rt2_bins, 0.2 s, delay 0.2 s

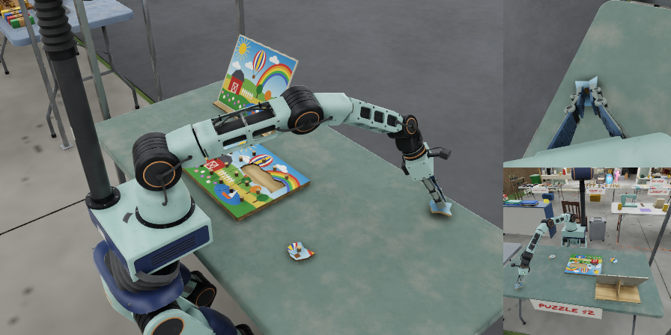R 773 -299 55, 33 -40 -85, -79 -62 -1, 12. Base. Camera -312 -888 1019, 46 66 -59, 81 -59 -3

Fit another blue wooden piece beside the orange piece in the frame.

0 103 160 134 145 132 85 255 128 128 128
